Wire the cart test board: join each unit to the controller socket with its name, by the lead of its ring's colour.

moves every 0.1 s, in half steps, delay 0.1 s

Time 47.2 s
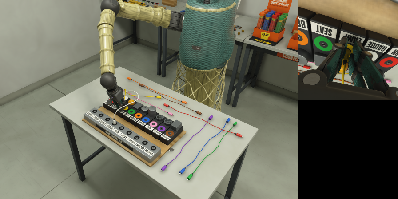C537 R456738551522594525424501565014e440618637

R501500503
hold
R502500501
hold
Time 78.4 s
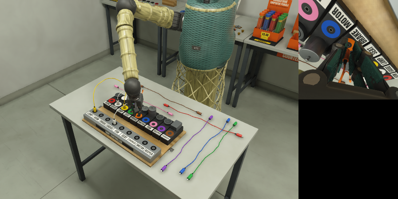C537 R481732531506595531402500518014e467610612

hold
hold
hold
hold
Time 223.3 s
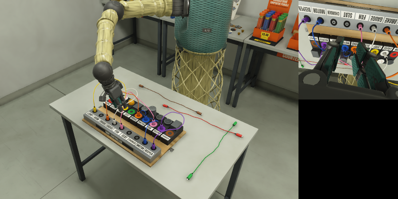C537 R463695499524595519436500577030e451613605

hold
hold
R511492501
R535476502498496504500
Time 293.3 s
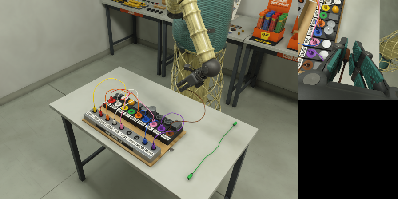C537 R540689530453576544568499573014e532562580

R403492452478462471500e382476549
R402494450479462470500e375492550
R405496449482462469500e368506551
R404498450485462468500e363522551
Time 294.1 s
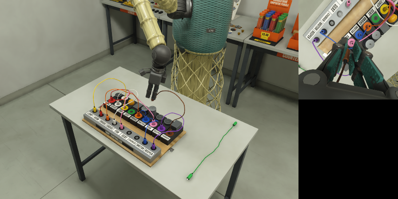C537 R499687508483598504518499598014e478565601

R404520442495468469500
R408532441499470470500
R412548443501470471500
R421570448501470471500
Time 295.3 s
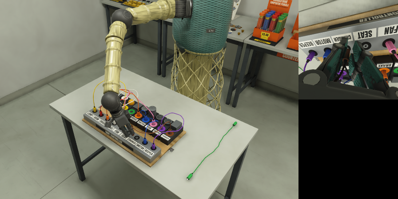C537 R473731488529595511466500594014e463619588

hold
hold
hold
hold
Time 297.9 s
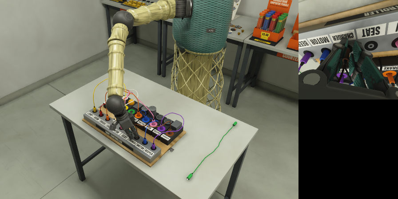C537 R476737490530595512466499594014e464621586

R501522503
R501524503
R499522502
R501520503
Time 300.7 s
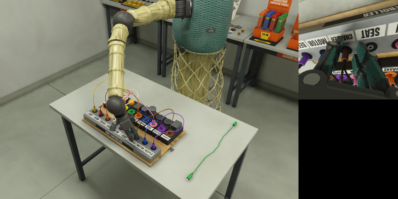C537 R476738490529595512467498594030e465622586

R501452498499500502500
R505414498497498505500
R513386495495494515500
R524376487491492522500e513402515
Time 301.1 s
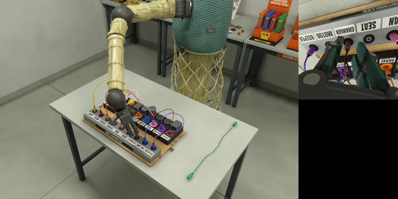C537 R476726489526596511466498594030e464615588

R537378474489490528500e530402506
R551390465489488530512
R565408454489488532500
R579424443486486533500
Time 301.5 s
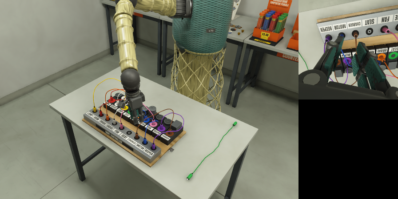C537 R485701483505600504459499591036e470594589

R588442439482486536500
R594458437480486537500
R597472434480486537500e621464459
R597484434478486536500
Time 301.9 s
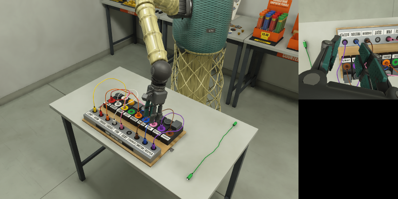C537 R504689470479597489450499587042e493579582

R597498434475484537500
R599510435475484537500
R599526440473484536500
R593542443472484535500e649534464
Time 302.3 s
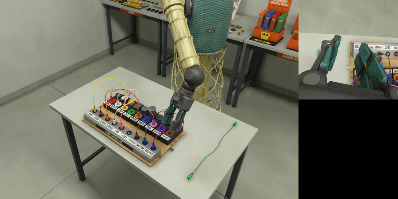C537 R525689456457585469441499581042e522576573

R585564450472484533500
R575582457471484532500
R564598465472484531500
R553608475472486529500e624612479
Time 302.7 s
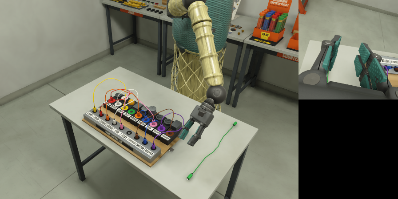C537 R542703445443564448432499573042e554587566

R541618485472486526500e600626482
R529622492473488523500
R519624498477488520500e560636492
R513612502480490517500e515628487
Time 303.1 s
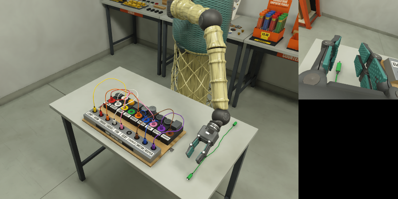C537 R550727441439541432426500567042e576613563

R507594504488494512500e492606489
R498570504493498505500
R498536504
hold
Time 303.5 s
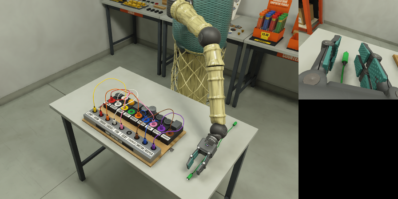C537 R551745441439531427423500564042e578635561

hold
hold
hold
hold
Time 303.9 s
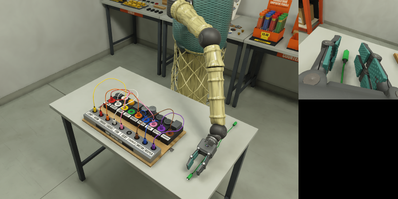C537 R551745442439531427423500564042e578636561

R498500499
R496502500
hold
hold
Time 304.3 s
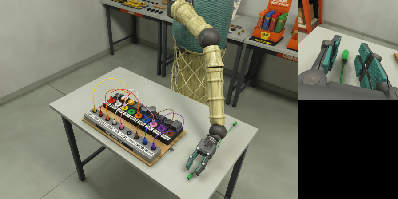C537 R550746442439531427423500564042e578636561

hold
hold
R500500496
R497502492498498499485
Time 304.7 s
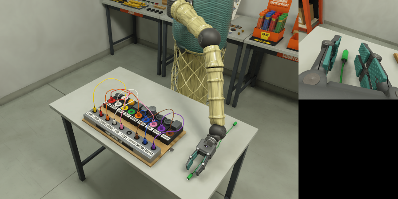C537 R551746442439531427423500564042e578637561

R496506494
R497508496
R499510497
R498512499
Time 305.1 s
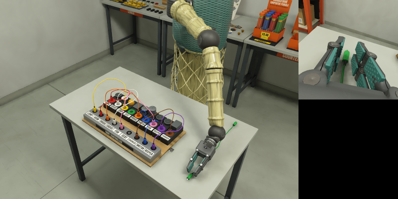C537 R550747440440531426423501563027e577639561

R496512498
R495508497
R496506496
R496508496
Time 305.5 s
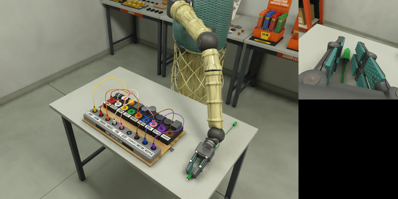C537 R549750439440531426423500563027e577641561

R493508496
R500500500
hold
R502500501
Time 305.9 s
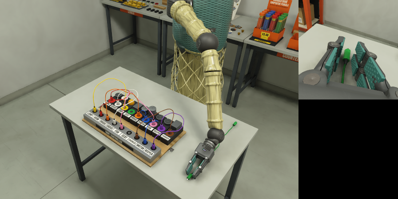C537 R549750439440531426423500563027e576643561

hold
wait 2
R499498502
R499498502500500500473
hold
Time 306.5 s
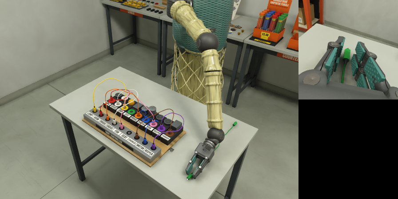C537 R549750439440531426423500563027e576642561

hold
hold
R500492500
R500456500
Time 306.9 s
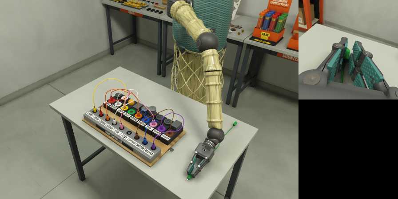C537 R549750439440531426423500563014e576642561

R500422500
R502436501
R502476501
hold
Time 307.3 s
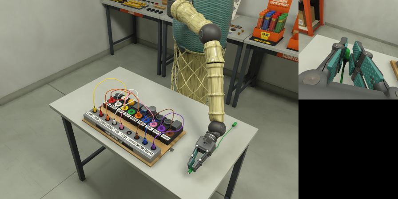C537 R549738440440531426422501563014e578631561

hold
hold
hold
R503496504
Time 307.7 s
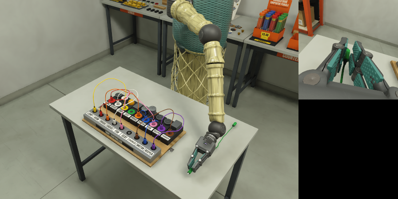C537 R549739439440531426423500563014e578631561

R504498502
R502498501
hold
hold
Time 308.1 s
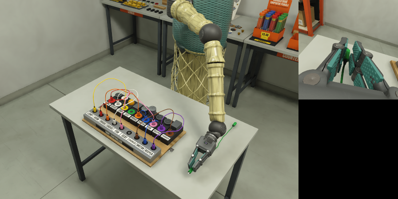C537 R549738439440531426423500563014e579631562

hold
R499462502503500499500e494460499
R497422505505500498500e496416504
R493390514508500493500e495380511
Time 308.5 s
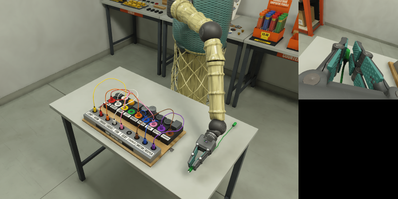C537 R549733440440532426422500563014e578628562

R489382530509502491500e489362522
R479386548512502490500e483354530
R470400565514502489500e479354539
R461416583515500487500e472360544
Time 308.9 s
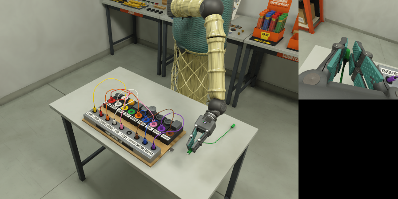C537 R545710448442541429423500563014e577599566

R457434597515502487500e465374548
R452454606518502486500e459388547
R450470611520502487500e450400547
R448482615520502486500
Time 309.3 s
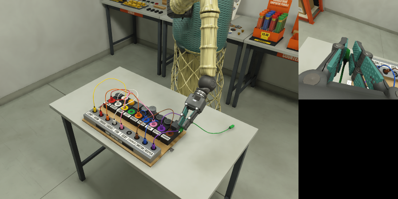C537 R536697469447554435423501563014e570571576

R445490616520502483500
R446492614520500483500
R446494614521500484500e428432547
R445494616524502483500e429436550
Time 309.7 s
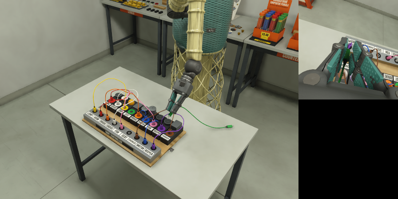C537 R525695494454568443423501563014e557554586

R445494616522502482500e437442551
R443494615522502482500e449448553
R445494616524502483500
R447496612524500483500
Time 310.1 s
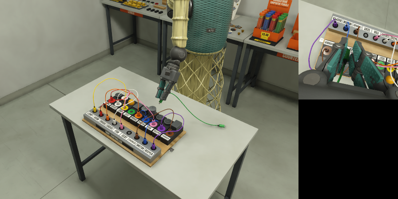C537 R513694519464582456423501564014e541541597

R449498609522500482500
R455498591519502485500e606492507
R463498575515502487500e637510489
R472498566516500490500e612518486
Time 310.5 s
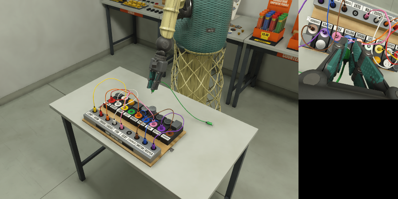C537 R502693540475591468423501564014e545534605

R466500574516500490500e563514489
R449500595518502486500e528508494
R442500609520500483500e495502497
R442500614522500482500e478504494
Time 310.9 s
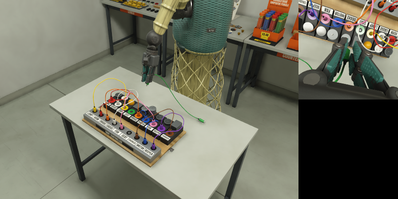C537 R494693558484596479423501564014e558535603

R438500608524500483500e476514481
R427500598523502485500e468522471
R421502557520502486500e466538456
R423504484519500485500
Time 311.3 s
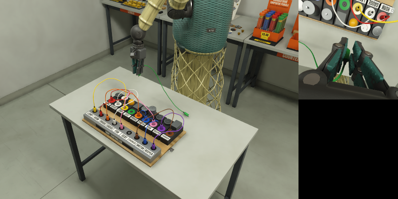C537 R479692580496600495424501565014e551537601

R435506423519500485500
R456506387517498488500
R471510379514498489500
R475516383512500488500e473580442
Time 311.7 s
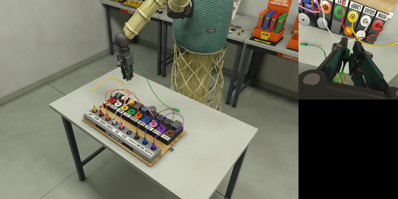C537 R467694562507599509423500564014e547552586

R474534389512502488500e456584445
R476560395510500489500e446592447
R482586415509500491500e444598450
R491608451509500491500
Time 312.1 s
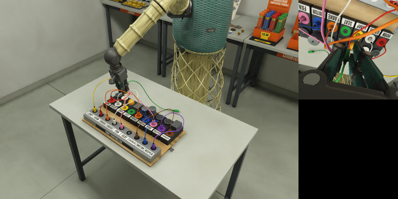C537 R462703539515597519424500565014e540572573

R501614485504500491500
R513610511501502494500
R523588527
R534556539
